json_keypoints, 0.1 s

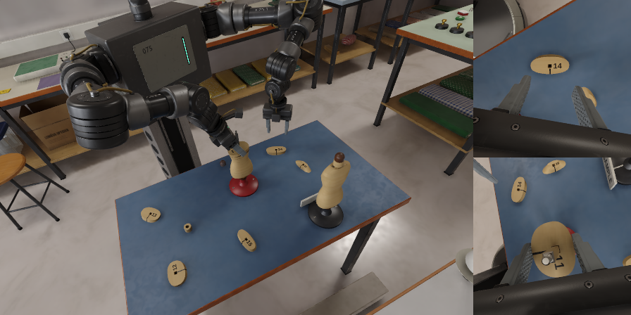R 445 3 209, 16 44 -89, 94 -35 0, 58. L 430 240 123, 0 0 -100, 87 49 0, 62. Base. Camera 947 -413 809, -55 44 -71, 70 70 -11
{"right": {"points": [426.0, -49.7, 315.6, 408.6, 16.3, 209.5, 481.5, -11.0, 209.1]}, "left": {"points": [429.7, 240.3, 242.6, 465.5, 260.5, 122.5, 393.7, 219.8, 122.6]}, "base": [0.0, 0.0, 0.000]}

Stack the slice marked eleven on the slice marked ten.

{"right": {"points": [425.7, -50.0, 312.2, 401.1, 17.0, 205.1, 488.1, -15.5, 205.1]}, "left": {"points": [429.8, 239.6, 242.8, 465.5, 259.8, 122.7, 393.7, 219.1, 122.9]}}
